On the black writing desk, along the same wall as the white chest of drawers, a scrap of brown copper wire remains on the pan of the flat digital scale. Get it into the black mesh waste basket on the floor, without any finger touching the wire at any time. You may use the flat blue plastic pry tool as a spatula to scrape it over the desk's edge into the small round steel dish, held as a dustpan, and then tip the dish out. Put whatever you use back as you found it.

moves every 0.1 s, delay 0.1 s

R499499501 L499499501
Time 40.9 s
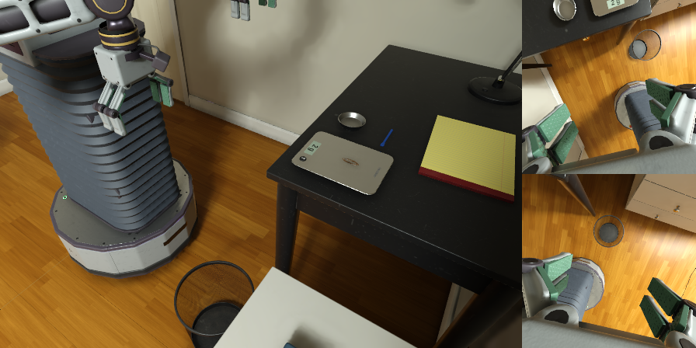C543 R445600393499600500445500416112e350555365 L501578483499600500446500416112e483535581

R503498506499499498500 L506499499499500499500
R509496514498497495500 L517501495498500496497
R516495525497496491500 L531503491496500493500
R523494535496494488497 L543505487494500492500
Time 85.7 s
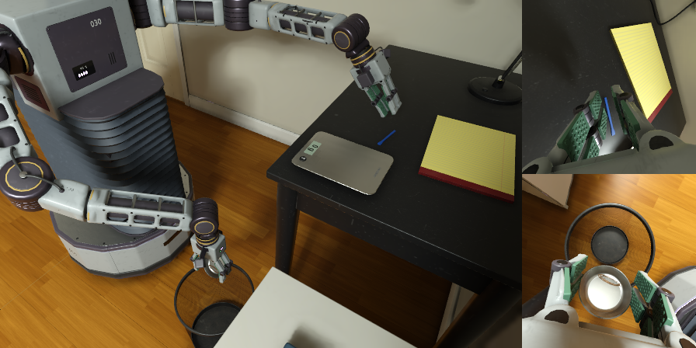C543 R469732389501600501412501548077e373641387 L597631461557578474562439451020e487593542

R499507500516504491500 L502481511
R499506501516503491500 L500491505
R498505500516503490500
R499503501515502490500 L498498501
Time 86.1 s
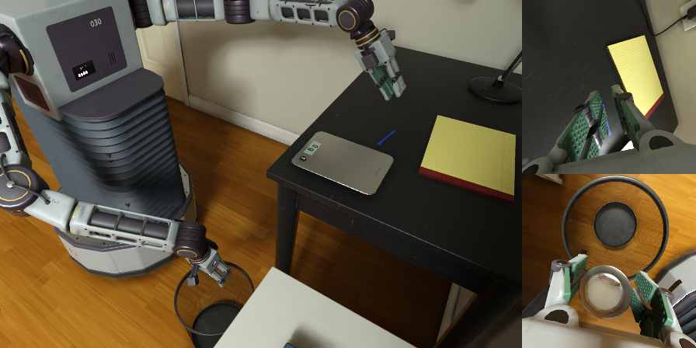C543 R469736389515596524415500553077e366645386 L599623466557578474562439450020e487590544

R500501501515501490500 L498498501
R500500501515500490500
R499500501515500490500
R500500502515500490500
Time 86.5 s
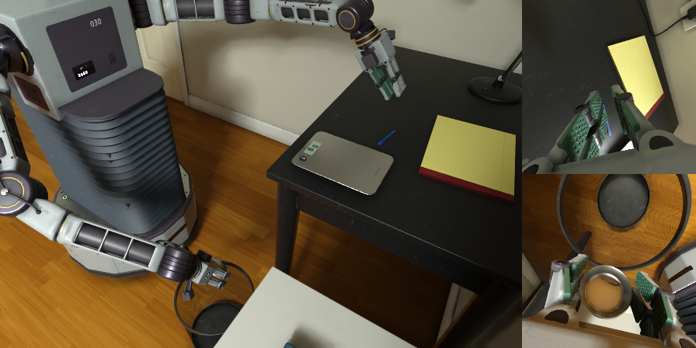C543 R469738389529584545416500555077e362650388 L599623467557578474562439450020e487590544

R500500501515500490500 L498498501
R499499501512500492500
R499499501509500494500
hold
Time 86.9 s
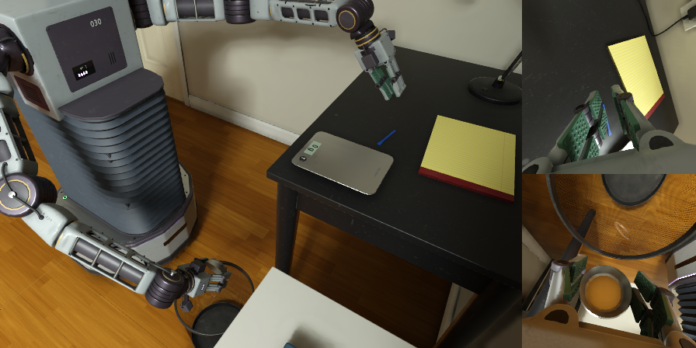C543 R469738390540568562416500555077e364655392 L599623467557578474562439450020e487590544

R499498501
hold
R499498501
hold
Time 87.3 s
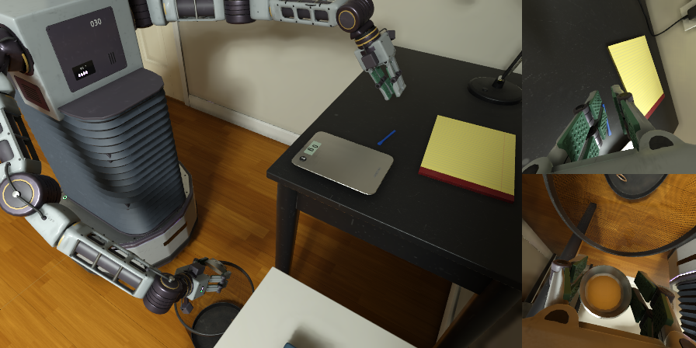C543 R469738390542564564416500555077e365655394 L599623467557578474562439450020e487590544

hold
hold
hold
L498499502
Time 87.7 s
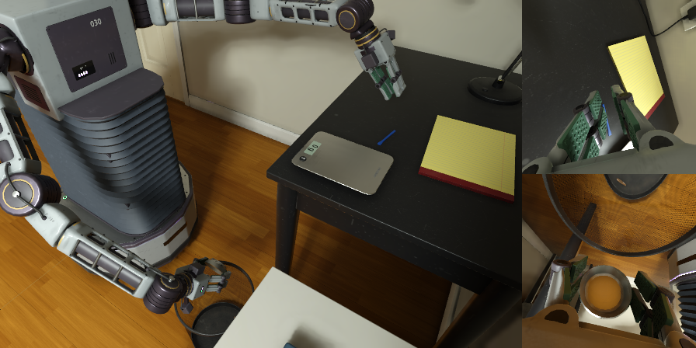C543 R469739390542564564416500555077e365655394 L599623467557578474562439450020e487590544

hold
L498498501
hold
R501493503498499498500
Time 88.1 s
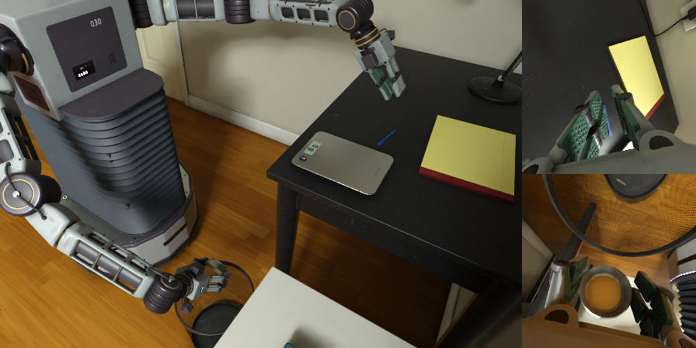C543 R469739390542565564416500555077e365655394 L598623467557578474562439450020e487590544

R504484509495496497500
R506476514491493495500
R509469518488491494500
R509466521487491493500
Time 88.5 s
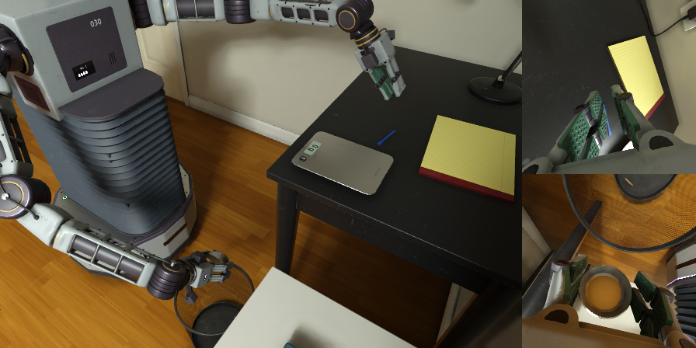C543 R472732394541569560413510548077e360654390 L598623467557578474562439450020e487590544

R510465522487490493500
R509466521487490493500
R510466521487490493500
R510466521487490493500
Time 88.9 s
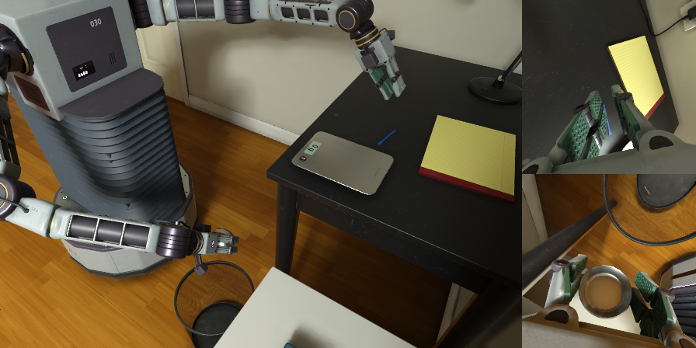C543 R476717404540576551409528530077e356650385 L598623467557578474562439450020e487590544

R509467520487490493500
R509467520488490493500
R509468520487490494500
R509468521487490493500
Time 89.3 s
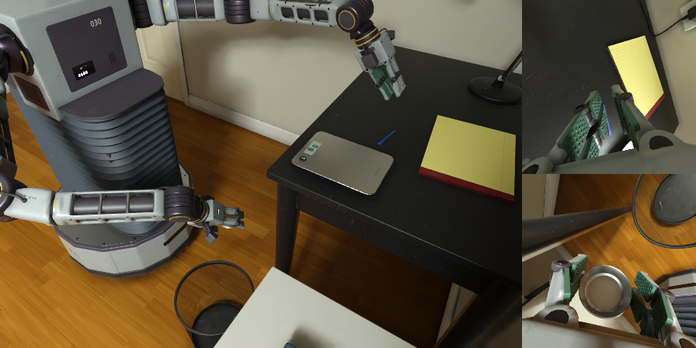C543 R481703413541581542409541509077e357644381 L598623467557578474562439450020e487590544

R509468521487490493500
R510467520487491493500
R510468520487491493500
R511468520487490493500
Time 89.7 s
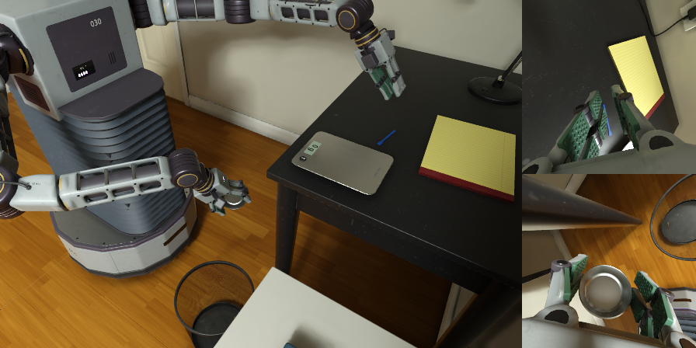C543 R486690422545584531415550487077e362639380 L598623467557578474562439450020e487590544

R512468521486490493500
R513468521486491493500
R514468521487491493500
R516467520487490493500
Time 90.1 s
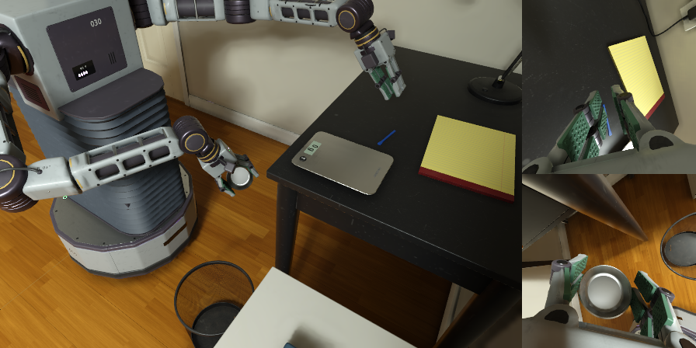C543 R491676431550584520424554463077e369633380 L599623467557578474562439450020e487590544

R517467521487490493500
R518467522487490493500
R519467521486491493500
R520468521486491493500
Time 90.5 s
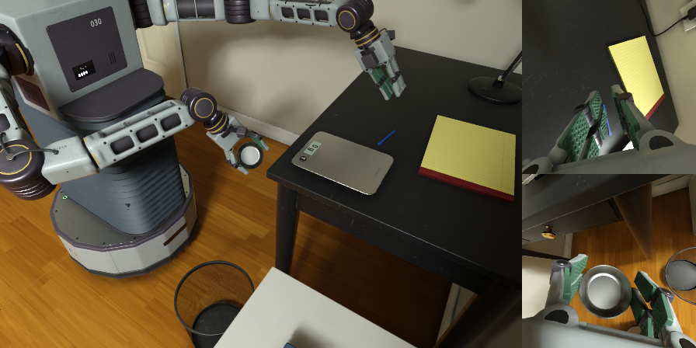C543 R500662440556582511437551442077e379626383 L599623467557578474562439450020e487590544

R520468521487490493500e525487516
R520467521487490493500e524484516
R520467521487491492500e523481516
R519466521487491492500e522481517
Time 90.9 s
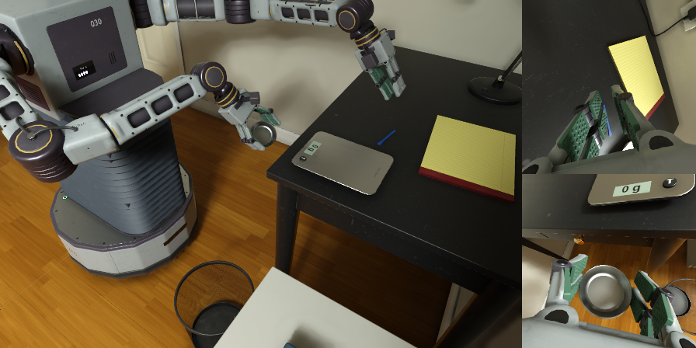C543 R510649449563577503452542423077e390619390 L599623467557578474562439450020e487590544

R519467521487490493500e521482518
R522470521486490493500
R526474519486490492500
R532480517487490492500
